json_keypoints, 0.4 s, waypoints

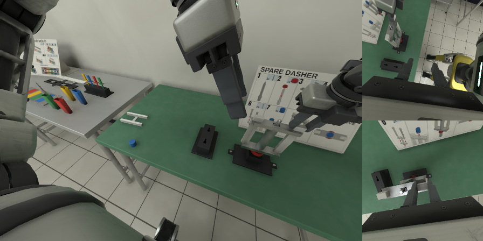R 471 -180 214, 27 1 -96, 3 -100 0, 25. L 294 17 355, 2 -50 -86, -100 -3 0, 48. Base. Head 24 43. Camera 116 33 456, 67 29 -68, 40 -92 0
{"right": {"points": [439.0, -181.2, 329.8, 470.6, -157.7, 214.2, 471.8, -203.0, 214.2]}, "left": {"points": [291.9, 77.6, 458.7, 260.2, 16.2, 354.9, 327.9, 18.5, 354.9]}, "base": [0.0, 0.0, 0.000], "head": [0.413, 0.749]}

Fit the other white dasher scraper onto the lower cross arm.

{"right": {"points": [438.7, -180.6, 328.9, 469.9, -149.7, 213.2, 472.1, -209.7, 213.4]}, "left": {"points": [292.5, 77.6, 458.3, 260.1, 16.7, 354.5, 327.9, 18.5, 354.4]}, "head": [0.410, 0.749]}
